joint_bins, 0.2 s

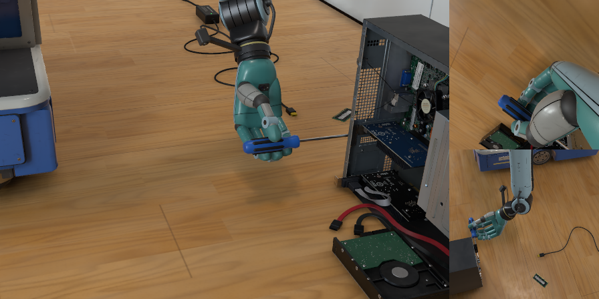R joints -91 96 32 27 -62 48 -41, 438 613 93, 98 4 -21, -21 -8 -98, 18, tips 18 38 148, 26 75 149, 5 74 149, -14 72 145, -33 71 130. Camera 1283 236 573, -83 29 -47, 32 95 3

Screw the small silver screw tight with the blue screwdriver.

128 128 128 128 128 128 128 7 128 128 128 128 128 128 128 128 128 128 128 128 128 128 128
